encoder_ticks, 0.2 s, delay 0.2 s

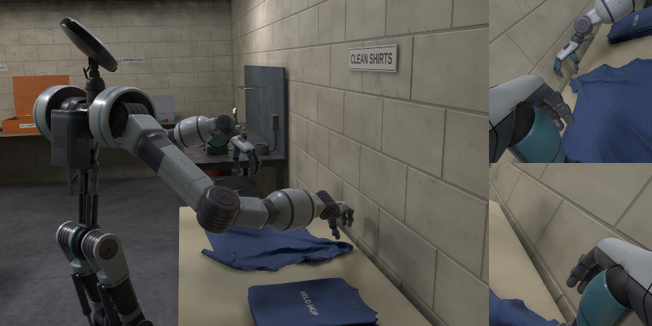R joints -1 57 10 77 89 -27 -36, 611 -742 93, 40 0 -92, 92 0 40, 60, tips 21 18 153, 30 98 155, 6 98 154. L joints 72 11 -67 84 81 -67 -27, 629 -244 269, -1 -8 -100, 0 100 -8, 61, tips 22 -17 153, 30 -98 155, 6 -98 154. Torso joints 568. Base. Camera -1045 -1544 774, 77 60 -22, 61 -79 -3
2039,2693,2156,2928,3062,1738,1635,60,21,18,153,30,98,155,6,98,154,2864,2168,1291,3006,2969,1288,1744,61,22,-17,153,30,-98,155,6,-98,154,568,0,0,2048

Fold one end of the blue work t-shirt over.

2023,2750,2138,2983,3020,1716,1743,60,21,19,153,30,98,155,6,99,154,2844,2219,1280,3103,2872,1315,1911,60,22,-17,153,30,-98,155,6,-98,154,568,0,0,2048
